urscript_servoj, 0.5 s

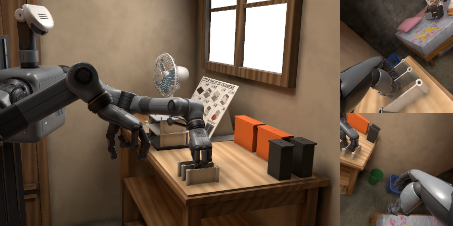R joints -6 73 27 130 70 -84 29, 479 -399 960, 0 0 -100, 100 0 0, 50, tips 17 14 124, 27 80 125, 6 80 125, -13 40 67. L joints 63 25 -50 74 77 -59 -21, 663 -58 803, 3 -7 -100, -35 93 -8, 0, tips 17 -38 123, 24 -53 125, 6 -53 124, -13 -40 65. Torso joints 515. Base. Camera 656 -1287 1262, -7 97 -21, 100 8 1
servoj([-0.1079, 1.2788, 0.4648, 2.2643, 1.2298, -1.4705, 0.5140]) # right
rq_move(122) # right
set_thumb([0.017, 0.014, 0.124]) # right
set_index([0.027, 0.080, 0.125]) # right
set_middle([0.006, 0.080, 0.125]) # right
set_ring([-0.013, 0.040, 0.067]) # right
servoj([1.0978, 0.4416, -0.8762, 1.2860, 1.3417, -1.0365, -0.3722]) # left
rq_move(255) # left
set_thumb([0.017, -0.038, 0.123]) # left
set_index([0.024, -0.053, 0.125]) # left
set_middle([0.006, -0.053, 0.124]) # left
set_ring([-0.013, -0.040, 0.065]) # left
set_torso([0.515])
set_base([0.000, 0.000, 0.0000])

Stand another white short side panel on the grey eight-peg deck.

rq_move(123) # right
set_middle([0.006, 0.080, 0.124]) # right
servoj([1.1638, 0.4718, -0.8278, 1.3277, 1.3692, -1.1224, -0.3220]) # left
set_thumb([0.020, -0.062, 0.113]) # left
set_index([0.023, -0.038, 0.119]) # left
set_middle([0.006, -0.043, 0.119]) # left
set_ring([-0.013, -0.040, 0.059]) # left
